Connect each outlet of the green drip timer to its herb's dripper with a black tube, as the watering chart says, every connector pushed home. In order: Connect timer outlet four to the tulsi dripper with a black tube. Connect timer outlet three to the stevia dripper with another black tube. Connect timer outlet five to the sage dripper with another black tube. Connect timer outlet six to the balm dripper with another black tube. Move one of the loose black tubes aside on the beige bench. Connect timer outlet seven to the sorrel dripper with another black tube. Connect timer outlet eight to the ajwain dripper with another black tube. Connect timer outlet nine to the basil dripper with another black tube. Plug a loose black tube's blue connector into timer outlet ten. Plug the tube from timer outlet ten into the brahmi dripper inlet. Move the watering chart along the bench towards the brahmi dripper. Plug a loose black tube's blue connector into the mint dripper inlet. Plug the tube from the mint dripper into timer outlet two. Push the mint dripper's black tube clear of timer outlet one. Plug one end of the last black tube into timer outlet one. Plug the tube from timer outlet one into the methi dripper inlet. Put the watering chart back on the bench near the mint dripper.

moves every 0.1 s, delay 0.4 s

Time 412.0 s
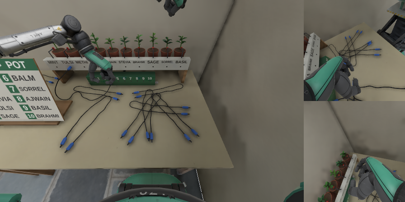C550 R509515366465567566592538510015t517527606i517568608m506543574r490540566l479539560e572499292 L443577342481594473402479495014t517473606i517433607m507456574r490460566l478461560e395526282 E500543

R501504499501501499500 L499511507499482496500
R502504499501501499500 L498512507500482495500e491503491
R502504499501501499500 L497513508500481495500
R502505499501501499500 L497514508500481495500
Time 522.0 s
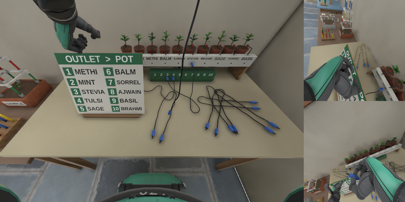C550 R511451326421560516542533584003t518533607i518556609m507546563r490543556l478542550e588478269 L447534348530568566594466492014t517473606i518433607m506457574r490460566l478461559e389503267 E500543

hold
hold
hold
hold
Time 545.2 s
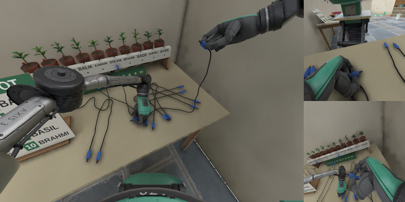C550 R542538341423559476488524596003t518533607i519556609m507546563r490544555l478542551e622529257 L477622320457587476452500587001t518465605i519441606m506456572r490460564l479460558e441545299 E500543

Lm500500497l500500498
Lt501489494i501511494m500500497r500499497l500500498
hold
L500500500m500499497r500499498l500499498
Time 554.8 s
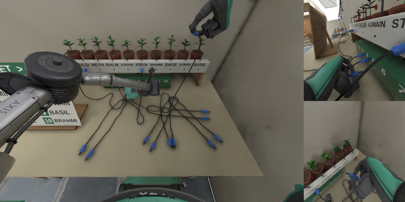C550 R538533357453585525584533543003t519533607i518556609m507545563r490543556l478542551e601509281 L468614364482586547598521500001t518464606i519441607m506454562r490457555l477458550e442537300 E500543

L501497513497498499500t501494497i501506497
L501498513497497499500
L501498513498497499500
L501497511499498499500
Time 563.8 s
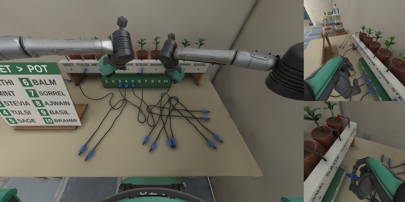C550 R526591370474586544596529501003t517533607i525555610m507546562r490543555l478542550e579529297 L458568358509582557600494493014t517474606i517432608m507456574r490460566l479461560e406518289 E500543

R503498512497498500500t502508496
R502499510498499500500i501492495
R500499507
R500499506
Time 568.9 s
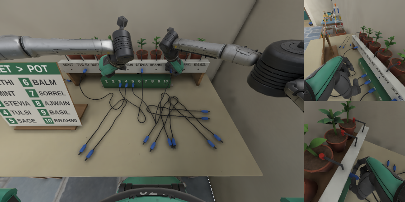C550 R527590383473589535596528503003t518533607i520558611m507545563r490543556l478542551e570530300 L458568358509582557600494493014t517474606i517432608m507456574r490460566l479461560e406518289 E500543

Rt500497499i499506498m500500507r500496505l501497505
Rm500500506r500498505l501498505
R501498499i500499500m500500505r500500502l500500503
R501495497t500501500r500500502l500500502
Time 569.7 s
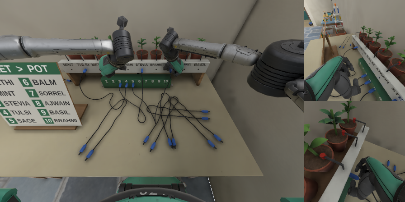C550 R527590382473589535596528503016t517526606i517568608m507544572r490541563l479540557e570530300 L458568357509582557600494493014t517474606i517432608m507456574r490460566l479461560e406518289 E500543

R502480493 L503500500500501500500
R501477494499499501500 L505500500
R499472493 L507499500500503499500
R499465491500498502500 L508499500500504499500
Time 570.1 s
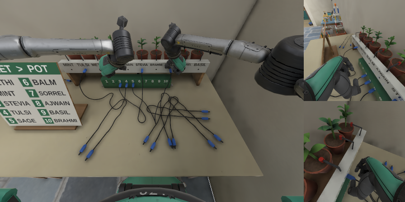C550 R529585380472589535596528503015t517526606i517568608m507544574r490541565l479540559e573527299 L458568358509582557600494493014t517474606i517432608m507456574r490460566l479461560e406518289 E500543

R498459488500498503500 L510499499500507499500
R497455486500497504500 L514499499500509499500
R495455484500497505500 L516499499500512498500
R494458483500496505500 L519500500500515498500
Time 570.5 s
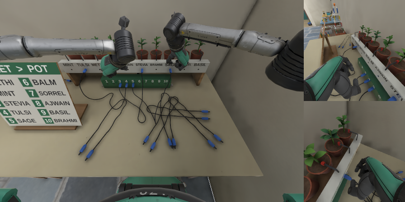C550 R529575378471589535596529504015t517527606i517568608m507544574r490540566l479540559e576523298 L460568358510582557599494491014t517474606i517432608m507456574r490460566l479461560e407518289 E500543

R493464484499496506500 L519500500500517498500
R491470485499496507500 L518499500499518497500
R491475486499497507500 L518499500499518497500
R490479487499497506500 L518499500500518497500
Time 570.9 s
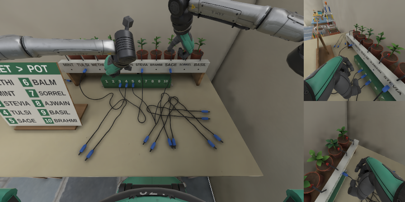C550 R528557372465587534594535507015t517527606i517568608m507544574r490540566l479540559e581516295 L465568358519582555597492479014t517474606i517432608m507456574r490460566l479461560e407518289 E500543

R488480487499497506500 L519500500500518498500
R486479487499497506500 L520500500499518498500
R484474487500498506500 L522500500499517498500
R482468487500498505500 L523499500499515498500
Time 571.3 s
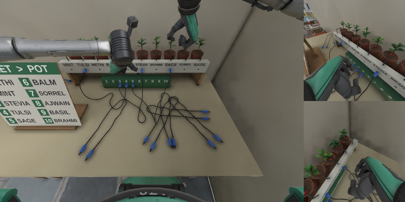C550 R524544366456584531589543512015t517527606i517568608m507544574r490540566l479540559e584512293 L474568358534581547589489455015t517474606i517432608m507456574r490460566l479461560e404519288 E500543

R483469489499499504500 L519500500499511498500
R488476492 L513500500500507499500
R494487496 L506500500
R498494499 L502499500500501500500
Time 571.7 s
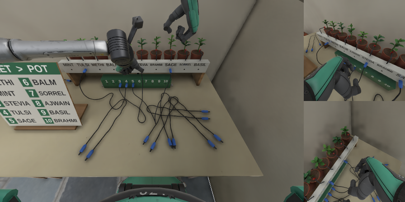C550 R518535361447580529585551514015t517527606i517568608m507544574r490540566l479540559e584509292 L483568357547581536574486434015t517474606i517432608m507456574r490460566l479461560e403520287 E500543

R500499500
hold
hold
hold
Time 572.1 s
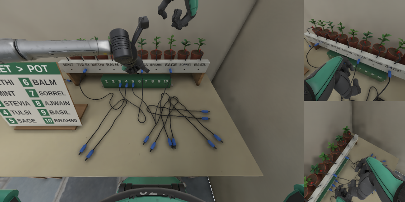C550 R513524357444578528583554514015t517527606i517568608m507544574r490540566l479540559e580505292 L489568357552580530566485426015t517474606i517432608m507456574r490460566l479461560e404520288 E500543

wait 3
B499500500
B491497500
L499499499 B478492500
B465486500
L503495493501500500500 B454482500
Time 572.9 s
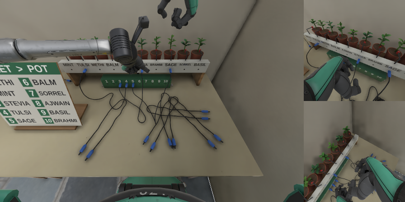C550 R512524357444578528583554515015t517527606i517568608m507544574r490540566l479540559e580505292 L489568357552580529566484426015t517474606i517432608m507456574r490460566l479461560e404520288 E500543

B447480500
B445479500
B448480500
B455483500
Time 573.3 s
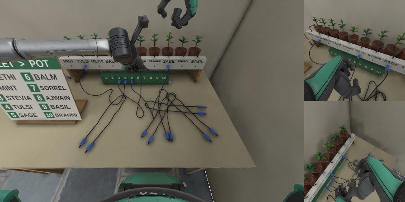C550 R513525357444579527583554514015t517527606i517568608m507544574r490540566l479540559e579505294 L489568357552580529566484426015t517474606i517432608m507456574r490460566l479461560e403520289 E500543

L499501502 B466487500
B480492500
hold
hold
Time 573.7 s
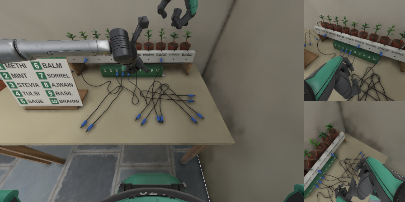C550 R512524357444578528583554515015t517527606i517568608m507544574r490540566l479540559e579505296 L489568357552580530566484426015t517474606i517432608m507456574r490460566l479461560e403520291 E500543

hold
hold
hold
hold
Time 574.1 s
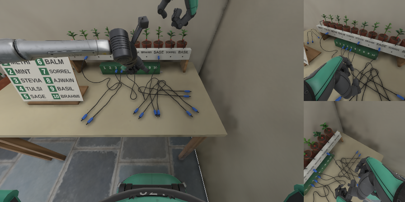C550 R513524357444578528583554515015t517527606i517568608m507544574r490540566l479540559e580505293 L489568357552580529566484426015t517474606i517432608m507456574r490460566l479461560e404520288 E500543

hold
hold
hold
hold
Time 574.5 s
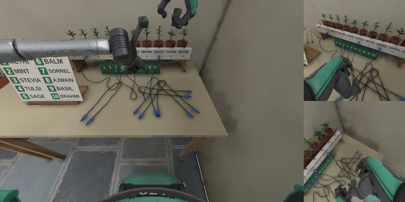C550 R512524357444578528583554515015t517527606i517568608m507544574r490540566l479540559e580505293 L489568357552580529566484426015t517474606i517432608m507456574r490460566l479461560e404520288 E500543

R502499499 L505504500500501500500
R503499499500500501500 L512510501500503500500
R504499499500499502500 L523517503501506501500
R505499499500498502500 L533522504501510502500
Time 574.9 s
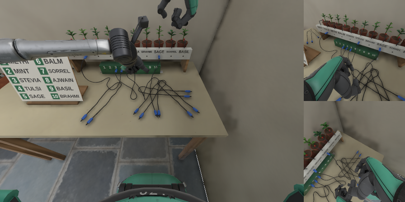C550 R513524357444578528583554514015t517527606i517568608m507544574r490540566l479540559e580505292 L489568357552580529566484426015t517474606i517432608m507456574r490460566l479461560e404520287 E500543

R505498499500498503500 L539522505502513502500
R504496498499498503500 L542520504503515501500
R503495497499498503500 L542517504503517501500
R502494496499498503500 L541515504503517502500
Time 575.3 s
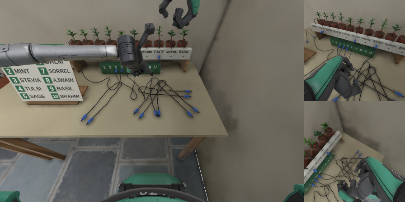C550 R514524357443577527582555515015t517527606i517568608m507544574r490540566l479540559e581505292 L496573358553580526561485422015t517474606i517432608m507456574r490460566l479461560e407522290 E500543

R501494497499498503500 L540514504504517501500
R501494497499498503500 L540516504504517501500
R501494497499498503500 L538519504504517501500
R502494497499498503500 L537522503504517501500e527510505
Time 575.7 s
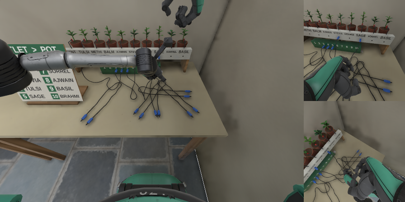C550 R515523356439575525579559517015t517527606i517568608m507544574r490540566l479540559e584506291 L513582360556581516542489410015t517474606i517432608m507456574r490460566l479461560e418526296 E500543

R502494498499498502500 L535528503504516500500
R503494498499498502500 L533532502503515500500
R503495498499498502500 L527537502503512500500
R503496499 L521537502503509499500
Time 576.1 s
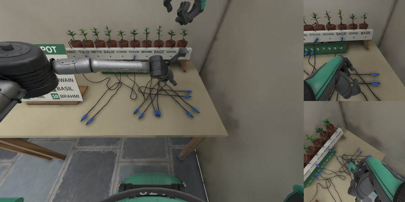C550 R515520355435573522576563518015t517527606i517568608m507544574r490540566l479540559e585506291 L530589361557582507519495402015t517474606i517432608m507456574r490460566l479461560e429531299 E500543

R502497499 L514531501502506499500
R501498499 L507520501
L502510500
hold
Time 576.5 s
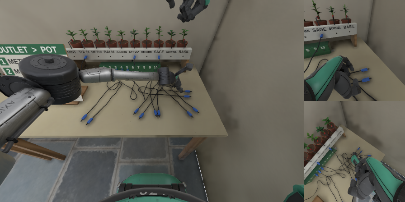C550 R516518354432571519573565519015t517527606i517568608m507544574r490540566l479540559e586506290 L542603362557582499499499400015t517474606i517432608m507456574r490460566l479461560e441538300 E500543

hold
hold
L508505499
L517511497
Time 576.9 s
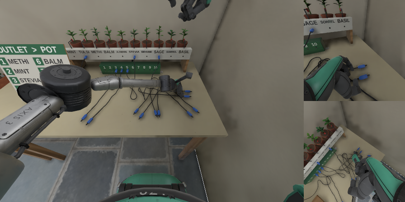C550 R517518354432571519573565519015t517527606i517568608m507544574r490540566l479540559e587506290 L545611362557582497495500400015t517474606i517432608m507456574r490460566l479461560e447544299 E500543

L521514495500501500500
R501499500 L519513495e518518493
L512511496e510518494
L504509497e503514496
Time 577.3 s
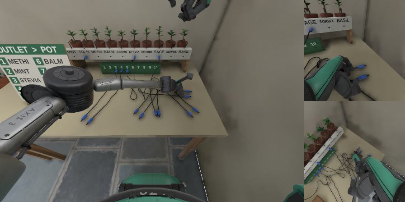C550 R517518354432571519574565519015t517527606i517568608m507544574r490540566l479540559e587506290 L548612362557582497495500400015t517474606i517432608m507456574r490460566l479461560e448545299 E500543

L500506499e500510497
L499505499e499509497
L500505498e499509497
L500505498e499509497
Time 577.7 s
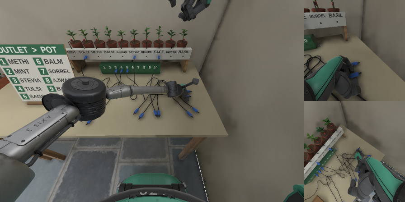C550 R517517354432571519573565519015t517527606i517568608m507544574r490540566l479540559e586506290 L554618360557582497495500400015t517474606i517432608m507456574r490460566l479461560e455551297 E500543

L500503499e500508497
L500504499e500507497
L500504499
hold
